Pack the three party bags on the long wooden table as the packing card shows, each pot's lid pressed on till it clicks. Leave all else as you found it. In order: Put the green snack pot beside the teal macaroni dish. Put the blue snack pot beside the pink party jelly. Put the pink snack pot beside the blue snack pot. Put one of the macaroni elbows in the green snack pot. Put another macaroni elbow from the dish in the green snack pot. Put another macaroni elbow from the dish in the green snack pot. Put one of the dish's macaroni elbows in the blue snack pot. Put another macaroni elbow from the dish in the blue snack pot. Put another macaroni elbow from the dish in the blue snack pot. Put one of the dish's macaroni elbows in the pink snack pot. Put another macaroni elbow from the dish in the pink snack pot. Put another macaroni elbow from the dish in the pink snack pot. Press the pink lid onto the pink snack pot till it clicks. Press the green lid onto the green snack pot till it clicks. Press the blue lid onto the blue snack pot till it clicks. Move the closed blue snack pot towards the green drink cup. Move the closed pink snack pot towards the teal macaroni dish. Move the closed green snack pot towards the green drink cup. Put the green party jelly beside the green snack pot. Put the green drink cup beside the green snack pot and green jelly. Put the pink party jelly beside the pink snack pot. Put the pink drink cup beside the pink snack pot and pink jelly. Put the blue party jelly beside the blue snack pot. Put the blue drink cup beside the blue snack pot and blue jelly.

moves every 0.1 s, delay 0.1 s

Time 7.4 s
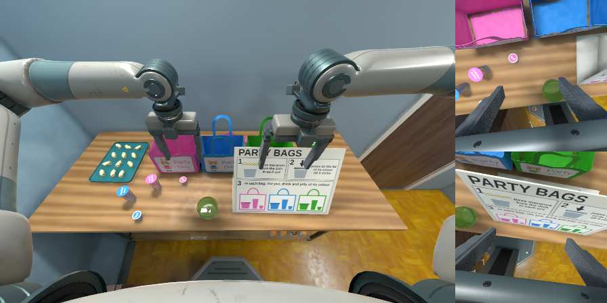C549 R545597315500600500600500498128e629529310 L465607330499600500600501499100e381538320 E500549

L527547460
L527547460
L527546461e534533520
L526544462e534532518
L522537468500499499500e531530513
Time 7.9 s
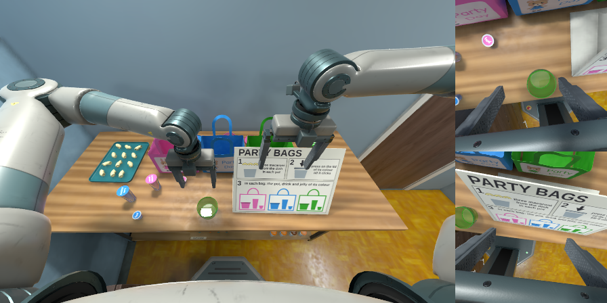C549 R545597315500600500600500498128e629529310 L477627314499600500600501499100e393550328 E500549

L517528475
L510516485
L504509491
hold
hold
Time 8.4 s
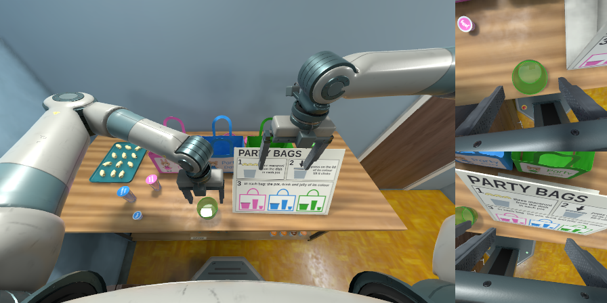C549 R544598315500600500600500498128e629529310 L482638306500600500600500500100e402561332 E500549

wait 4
L499498498
hold
hold
hold
L499508499
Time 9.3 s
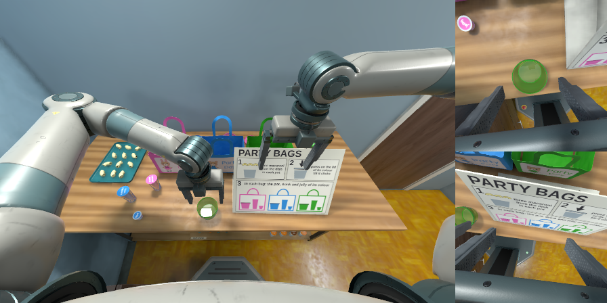C549 R544598315500600500600500498128e629529310 L482637306500600500600500500100e402561332 E500549

L499518499
L498530499
L497536499500500501500
L497534499
L498528499
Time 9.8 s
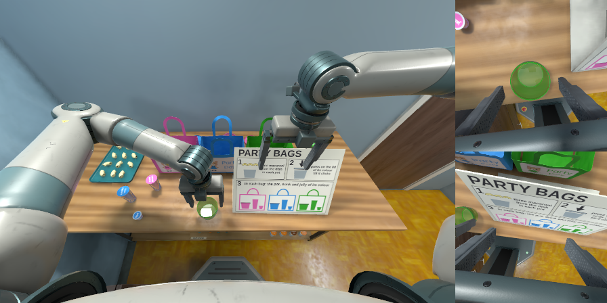C549 R544598315500600500600500498128e629529310 L481647306500600500600500500100e402567331 E500549

L499521499
L500517499
L500511499
L500506499
hold
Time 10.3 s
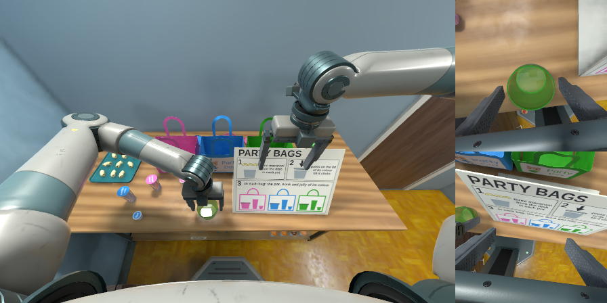C549 R544598315500600500600500498128e629529310 L481656306499600500600501500100e402575330 E500549

L500500499500501500479
hold
hold
hold
L499497499
L499487499500500500494
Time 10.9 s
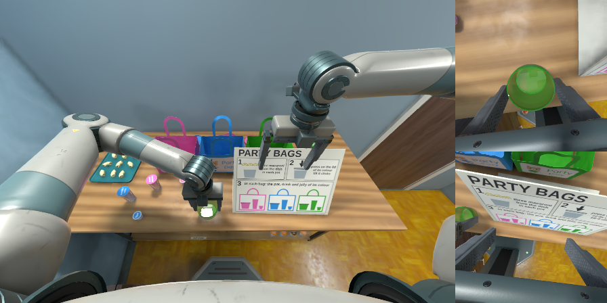C549 R544598315500600500600500498128e629529310 L481656306499600500600501499083e402575330 E500549

L497476500e495481503
L485464502e482470498
L470460504e465463490
L454463506
L443470508
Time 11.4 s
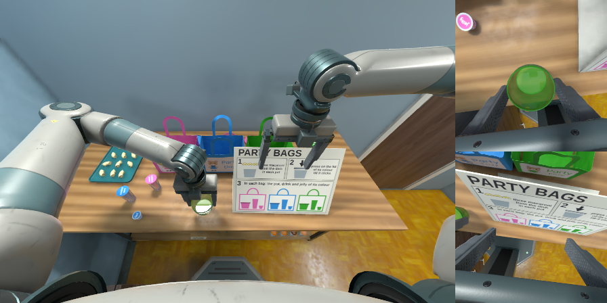C549 R544597315500600500600500498128e628529309 L475644307499600500600501499083e397565329 E500549

L437475509
L435478509
L435478510e433479444
Re499500501 L435479509e439480439
L435480510e444484437
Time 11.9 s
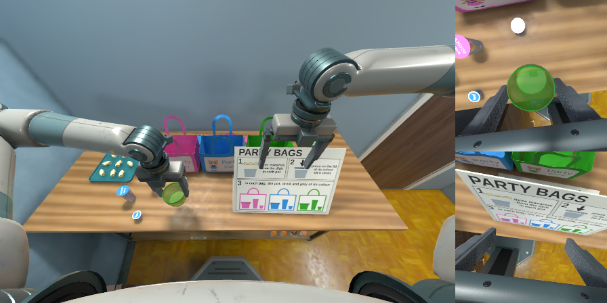C549 R545597315500600500600500498128e629529309 L447633312500600500600500499083e363553307 E500549

L434483510e450490435
L433486510e457494435
L433491511e461497435
L433495510e469500439
L433498510e474502442
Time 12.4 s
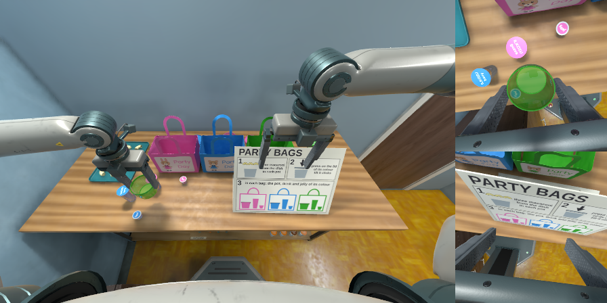C549 R545597315500600500600500498128e629529310 L422627317500600500600500499083e347550284 E500549

L432499510
L432499510
L432499511
L432500510
L435507510
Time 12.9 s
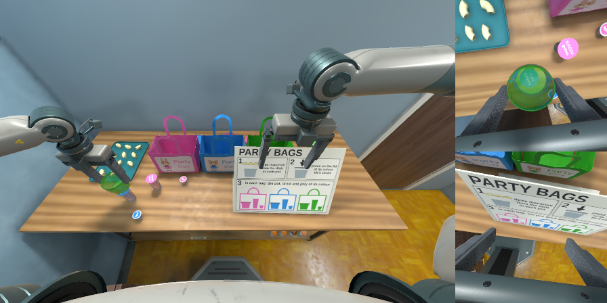C549 R545597315500600500600500498128e629529310 L393627322500600499600500499083e337551261 E500549

L439517510
L451534508
L463546505
L478547503
L487539501
